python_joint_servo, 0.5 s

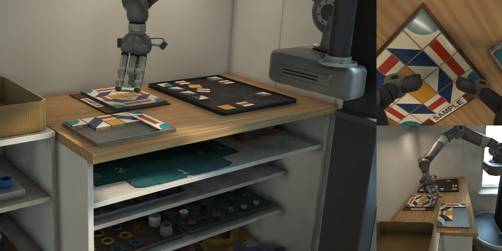R joints -4 57 26 76 -41 63 -117, 675 237 72, -3 3 -100, -69 72 5, 50, tips 0 -38 159, 30 119 162, 0 35 160, -30 119 162. Torso joints 766. Base. Camera -820 1243 498, 73 -61 -30, -63 -78 4
arm.servo_j([-0.077, 0.989, 0.451, 1.326, -0.711, 1.095, -2.036])
arm.gripper.move(0.050)
arm.move_thumb(0.000, -0.038, 0.159)
arm.move_index(0.030, 0.119, 0.162)
arm.move_middle(0.000, 0.035, 0.160)
arm.move_ring(-0.030, 0.119, 0.162)
torso.move(0.766)
base.move(0.000, 0.000, 0.000)

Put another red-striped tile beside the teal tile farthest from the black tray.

arm.servo_j([0.055, 1.011, 0.364, 1.243, -0.663, 1.120, -1.941])
arm.gripper.move(0.049)
arm.move_thumb(0.000, -0.038, 0.158)
arm.move_index(0.030, 0.124, 0.156)
arm.move_ring(-0.030, 0.122, 0.159)
